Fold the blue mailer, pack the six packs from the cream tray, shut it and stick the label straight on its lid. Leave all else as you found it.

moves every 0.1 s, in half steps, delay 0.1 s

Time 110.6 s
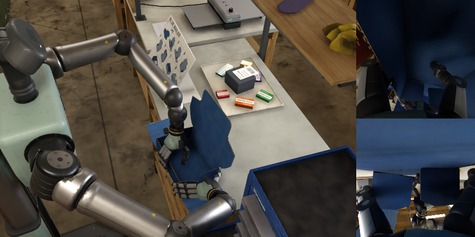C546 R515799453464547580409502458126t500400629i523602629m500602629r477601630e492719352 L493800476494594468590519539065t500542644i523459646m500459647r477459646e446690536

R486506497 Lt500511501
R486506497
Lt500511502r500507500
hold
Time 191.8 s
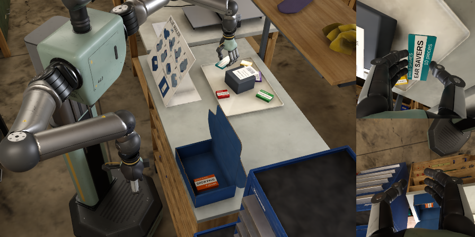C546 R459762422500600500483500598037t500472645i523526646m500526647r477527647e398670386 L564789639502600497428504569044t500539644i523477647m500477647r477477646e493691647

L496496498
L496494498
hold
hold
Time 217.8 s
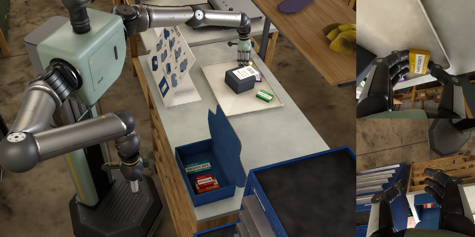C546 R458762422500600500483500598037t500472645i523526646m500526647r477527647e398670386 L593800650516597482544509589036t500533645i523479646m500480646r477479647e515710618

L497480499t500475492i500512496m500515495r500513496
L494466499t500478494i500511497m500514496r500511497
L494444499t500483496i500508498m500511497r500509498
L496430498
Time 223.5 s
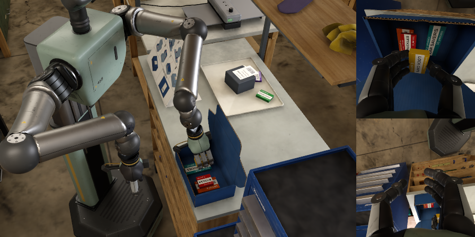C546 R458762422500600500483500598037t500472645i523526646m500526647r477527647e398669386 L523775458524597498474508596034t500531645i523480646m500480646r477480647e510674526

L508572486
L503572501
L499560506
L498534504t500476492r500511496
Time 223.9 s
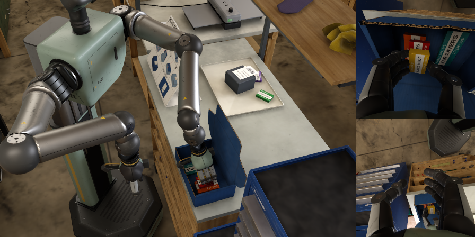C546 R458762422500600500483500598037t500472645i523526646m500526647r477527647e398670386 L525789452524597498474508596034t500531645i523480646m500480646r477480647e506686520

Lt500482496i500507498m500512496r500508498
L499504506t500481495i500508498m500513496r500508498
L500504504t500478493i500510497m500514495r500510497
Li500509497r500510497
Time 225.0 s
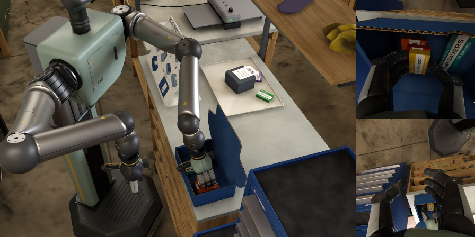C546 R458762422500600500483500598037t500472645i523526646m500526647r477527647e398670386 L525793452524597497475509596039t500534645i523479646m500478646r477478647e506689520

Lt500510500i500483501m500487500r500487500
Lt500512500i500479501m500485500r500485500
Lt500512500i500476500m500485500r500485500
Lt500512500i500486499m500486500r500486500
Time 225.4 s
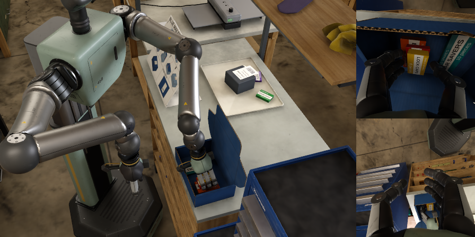C546 R458762422500600500483500598037t500472645i523526646m500526647r477527647e398670386 L525793452524597497475509596060t500543645i523463647m500465647r477465647e506689520

Lt500512500i500490500m500487500r500487500
Lt500512500i500492500m500488500r500488500
Lt500508500
Lt500503500i500497500
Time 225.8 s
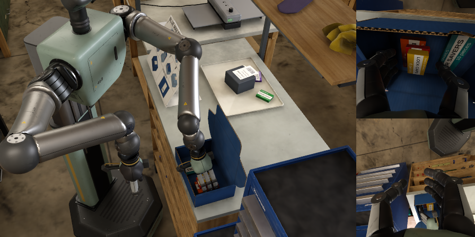C546 R458762422500600500483500598037t500472645i523526646m500526647r477527647e398670386 L525793452524597497474509596089t500556645i523449647m500450647r477450647e506689520

hold
Lt500498500
Lt500498500
Lt500498500
hold
L498462504
L499412506e506440513
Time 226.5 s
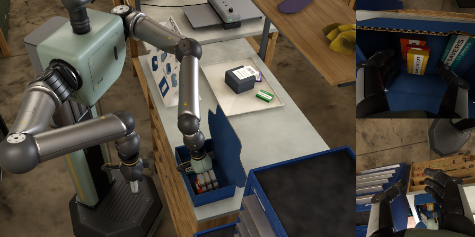C546 R458762422500600500483500598037t500472645i523526646m500526647r477527647e398670386 L525793452524597497474509596091t500555645i523447647m500447647r477447647e506689520

L492398526
L483418553
L474454584
L468482609
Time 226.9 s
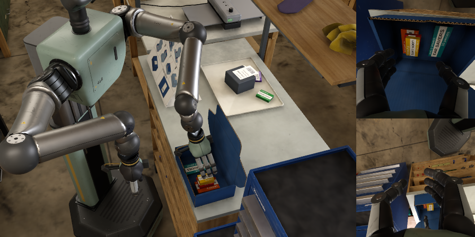C546 R458762422500600500483500598037t500472645i523526646m500526647r477527647e398670386 L523774459525597497475510596090t500555645i523447647m500447647r477447647e510676527

L465496622e542482584
L463498626e536482586
L462498625e531486584
L463500626e524484581
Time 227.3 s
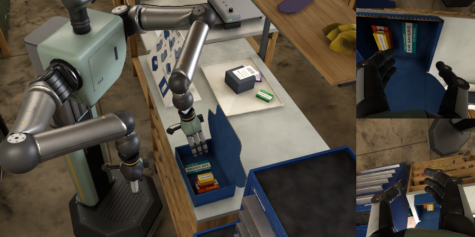C546 R458762422500600500483500598037t500472645i523526646m500526647r477527647e398670386 L515773485524597496475510596090t500555645i523447647m500447647r477447647e520671546

L469500625e512466577
L474500626e510474581
L485500624e511488594
L500500618501502502500e508498605
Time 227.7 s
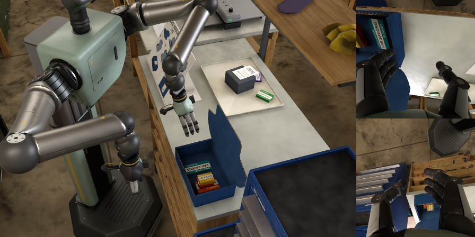C546 R458762422500600500483500598037t500472645i523526646m500526647r477527647e398670386 L508773511524597496475510596090t500555645i523447647m500447647r477447647e523666564

L532500602501512502500e502512626
L570498584501522502500e493524650
L594500573501528502500e481532648
L607498568503528501500
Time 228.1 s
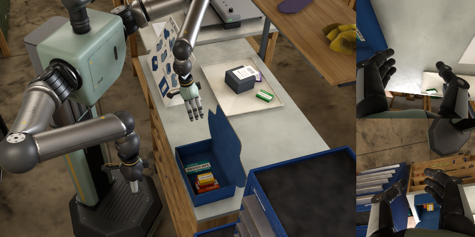C546 R458762422500600500483500598037t500472645i523526646m500526647r477527647e398670386 L518773532522597494486509599090t500555645i523447647m500447647r477447647e523668592

L611498566503528501500
L611498563501530502500
L609498562501530502500e472534569
L610496564500530500500e478536551
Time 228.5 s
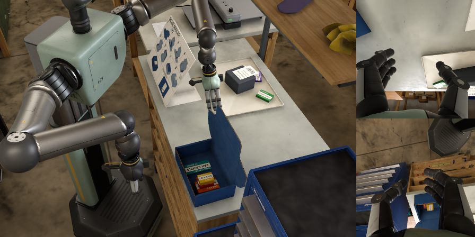C546 R458762422500600500483500598037t500472645i523526646m500526647r477527647e398670386 L542773546519598491507508599090t500555645i523447647m500447647r477447647e516673617

L611498566502530499500
L611498566502530499500
L609498562503530501500
L609498562503530501500
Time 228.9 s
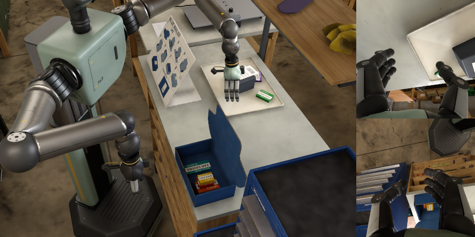C546 R458762422500600500483500598037t500472645i523526646m500526647r477527647e398670386 L566773561515598488529508596090t500555645i523447647m500447647r477447647e512679625

L609498562503530501500
L609498562503530501500
L602498559500528500500
L593500556500524500500
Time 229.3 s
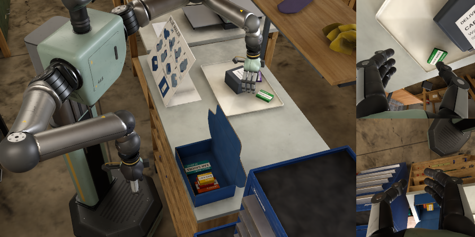C546 R458762422500600500483500598037t500472645i523526646m500526647r477527647e398670386 L589773574509599486549507587090t500555645i523447647m500447647r477447647e517679617

L583506550502522499500
L565526537502518499500
L549542531502512499500
L530532519503508498500
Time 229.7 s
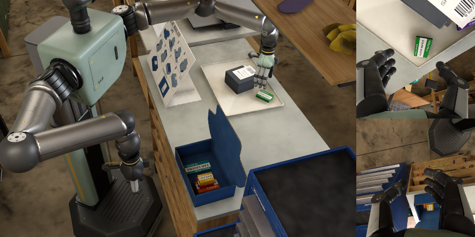C546 R458762422500600500483500598037t500472645i523526646m500526647r477527647e398670386 L605777584506599485561509578090t500555645i523447647m500447647r477447647e525685598

hold
hold
hold
hold
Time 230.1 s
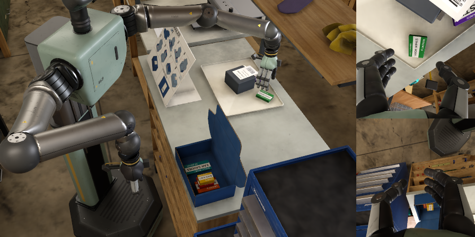C546 R458762422500600500483500598037t500472645i523526646m500526647r477527647e398670386 L609780585506599486564507577090t500555645i523447647m500447647r477447647e527692589

hold
L496500500
L496502500
L494500501
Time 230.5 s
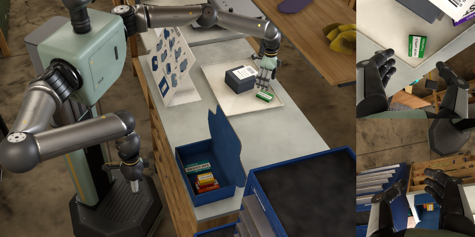C546 R458762422500600500483500598037t500472645i523526646m500526647r477527647e398670386 L609780585506599486563507577090t500555645i523447647m500447647r477447647e527692589

hold
hold
hold
L496498500
L496498505 B500500499
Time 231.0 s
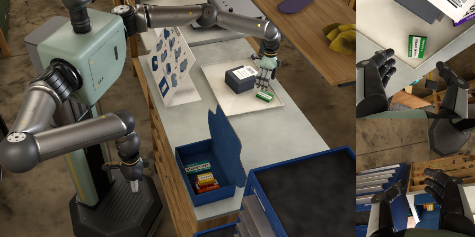C546 R458762422500600500483500598037t500472645i523526646m500526647r477527647e398670386 L609781586506599486563507577090t500555645i523447647m500447647r477447647e527692589

L495498510500498500500 B499501496
L492498514 B498501494
L491496520500496500500 B497502492
L490496525499494498500 B497502490
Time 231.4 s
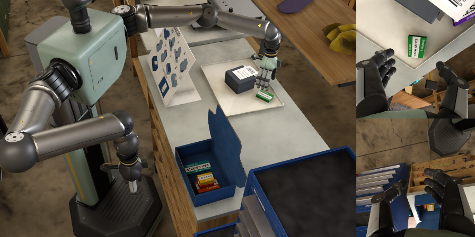C546 R457762422500600500484500599037t500472645i523526646m500526647r477527647e396670387 L609781586506599486564507577090t500555645i523447647m500447647r477447647e527692589

L489498528499494498500 B496503488
L489498535500494500500 B496503486
L489496535500494500500 B495504485
L489496540500494500500 B495504483
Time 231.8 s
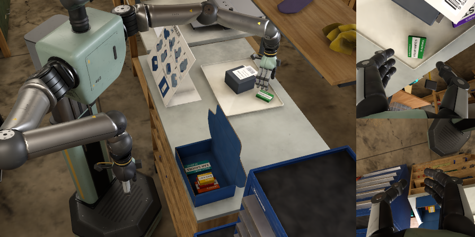C546 R451762422500600500488500599037t500472645i523526646m500526647r477527647e390670389 L608781586506599486563507577090t500555645i523447647m500447647r477447647e528691592

L488498545500492500500 B495504481
L486498546500492500500 B494504480
L487496548500492500500 B494505479
L486496551500492500500 B493505478
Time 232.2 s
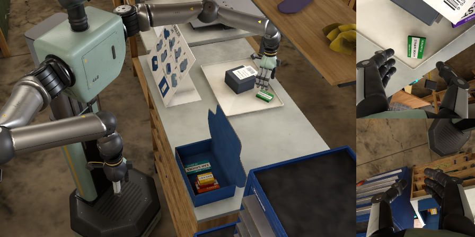C546 R444762422500600500493500600037t500472645i523526646m500526647r477527647e381670392 L608781586506599486563507577090t500555645i523447647m500447647r477447647e528690594

L486498553500490500500 B493505477
L485498556500490500500 B493505477
L485496556500490500500 B493505476
L485496556500490500500 B493505476
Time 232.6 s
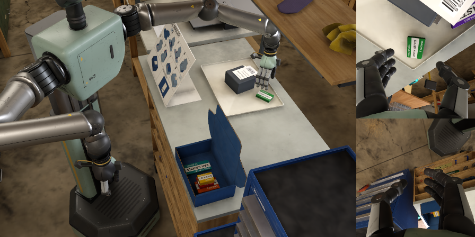C546 R434762422500600500500500600037t500472645i523526646m500526647r477527647e370670397 L608781587506599485563507577090t500555645i523447647m500447647r477447647e529689597

L485496556500490500500 B493506476
L485498556500490500500 B493506476
L486498553500490500500 B493505476
L486496553500490500500 B493505477
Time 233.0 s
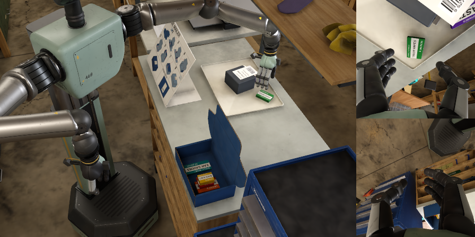C546 R425762423500600500508500600037t500472645i523526646m500526647r477527647e359670403 L608781587506599486563507578090t500555645i523447647m500447647r477447647e530689600

L486496551502492499500 B493505478
L487498548502492499500 B494505479
L489498547500492500500 B494504480
L489496544500492500500 B494504481
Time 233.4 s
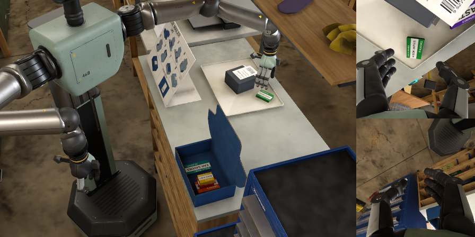C546 R416762425500600500514500599037t500472645i523526646m500526647r477527647e348670409 L608781588506599486563507578090t500555645i523447647m500447647r477447647e531688603

L489496540500492500500 B495504483
L488496538500494500500 B495504484
L490498534500494500500 B496503486
L492498529500494500500 B496503487
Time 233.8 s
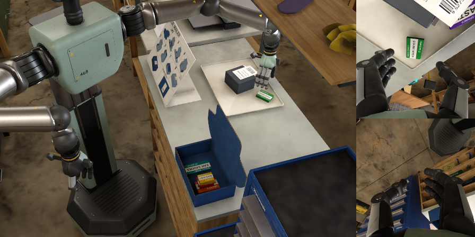C546 R409762427500600500519500598037t500472645i523526646m500526647r477527647e341670415 L608781588506599486563507578090t500555645i523447647m500447647r477447647e531688605

L492496521500496500500 B497502489
L494496518 B497502491
L495496515499498498500 B498501494
L495496510 B499501496
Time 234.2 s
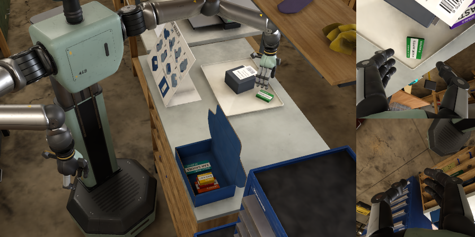C546 R405762428500600500522500598037t500472645i523526646m500526647r477527647e336670418 L608781588506599486563507577090t500555645i523447647m500447647r477447647e532688605

L494498506500498500500
hold
L497498499
hold
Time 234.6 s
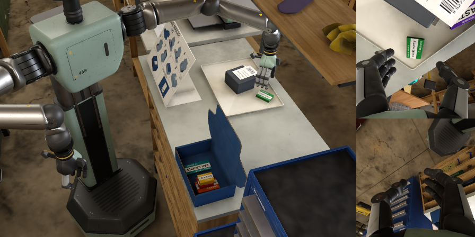C546 R405762428500600500523500597037t500472645i523526646m500526647r477527647e335670419 L608781588506599485562508578090t500555645i523447647m500447647r477447647e531688606

hold
L496504498503500501500
L497538483511504507500t500496500i500503500m500503500r500503500
L498572471520506514500t500495500i500505500m500504500r500504500
